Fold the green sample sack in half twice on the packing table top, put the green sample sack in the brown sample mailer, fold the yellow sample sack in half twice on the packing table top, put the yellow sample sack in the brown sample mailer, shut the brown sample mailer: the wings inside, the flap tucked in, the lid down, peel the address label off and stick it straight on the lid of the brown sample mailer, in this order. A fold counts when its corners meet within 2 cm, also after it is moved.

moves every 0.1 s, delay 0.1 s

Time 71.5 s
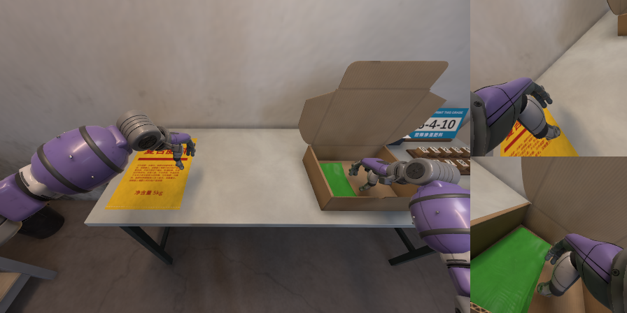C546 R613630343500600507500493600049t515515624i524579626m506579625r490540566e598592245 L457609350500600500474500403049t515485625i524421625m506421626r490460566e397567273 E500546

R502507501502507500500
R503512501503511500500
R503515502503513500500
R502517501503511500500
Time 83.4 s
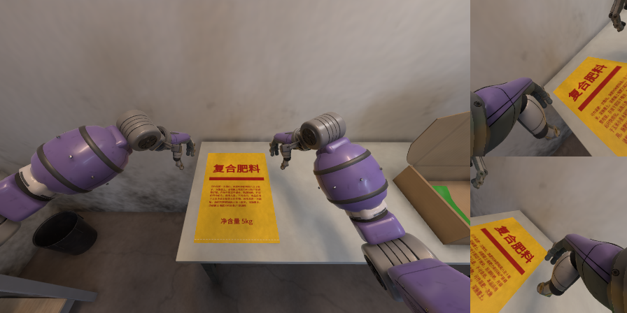C546 R537609350500600500474500597049t515515625i524579626m506579625r490540566e576594269 L457609350500600500474500403049t515485625i524421625m506421626r490460566e397567273 E500546

R490516523500502500500 L515516523500498500500
R487521530500502500500 L520520531500498500500
R485523535500502500500 L523524535500498500500
R484525537500502500500 L523525537500497500500
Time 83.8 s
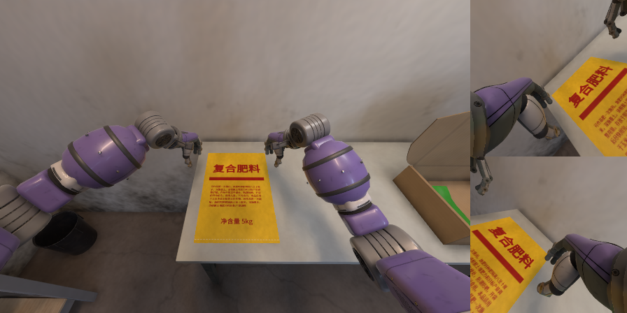C546 R533615359500600499476501597049t515515625i524579626m506579625r490540566e571594274 L462615358500600499476500403049t515485625i524421625m506421626r490460566e406571279 E500546

R484525536501503500500 L523524536i500501500
R483525537501503500500e479483524 L524525537501498500500
R483525537501503500500e478478526 L524525537501497501500
R485524536 L523525535501497501500
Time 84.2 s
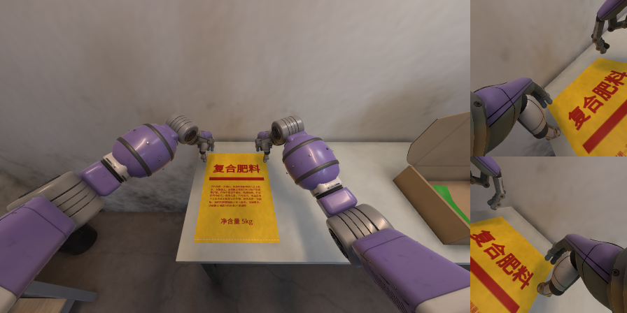C546 R526625374500600499480501598049t515515625i524579626m506579625r490540566e561588283 L472625374500600499479499402049t515485625i524421625m506421626r490460566e424573289 E500546

R488523528501502500500 L519523528501498500500
R491522520 L512522519
R495520511 L507520511501499500500
R499517504 L502518504
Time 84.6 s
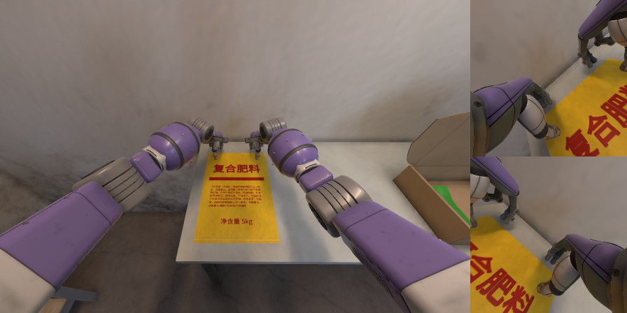C546 R521635386500600499482501598049t515515625i524579626m506579625r490540566e549579292 L480635386500600499482499402049t515485625i524422625m506421626r490460566e444571296 E500546

R500514500 L500514501
R500509500 L499509500
L500504500
R500503500 L500503500t500500499
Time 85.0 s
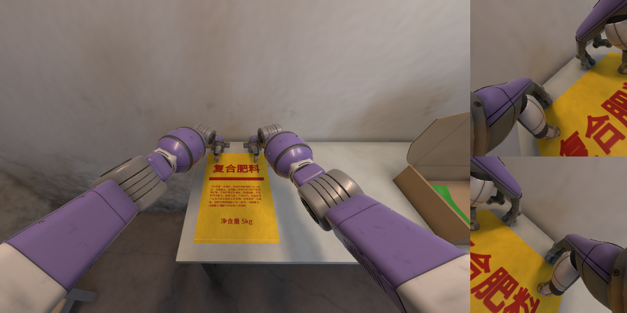C546 R520641387500600500482500598050t515514625i524579626m506579625r490540566e546577294 L480641387500600499483499402049t515486625i524422625m506422625r490460566e451571297 E500546

hold
Lt500499499m500499500
Rt501503500i500497500m500497500 Lt500497500i500503500m500502500
R501503499t501505500i500495500m500495500 L500502498t500495500i500505500m500505500
